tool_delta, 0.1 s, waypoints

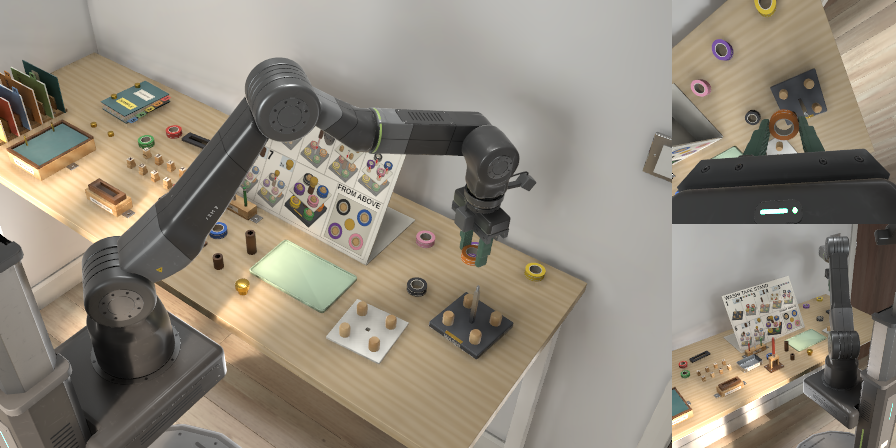R 266 960 1023, 0 100 0, 45 1 -89, 40. Base. Camera 1126, 1 66 75, 100 -1 0

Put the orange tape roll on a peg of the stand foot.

R522545520499500499496 B500500500
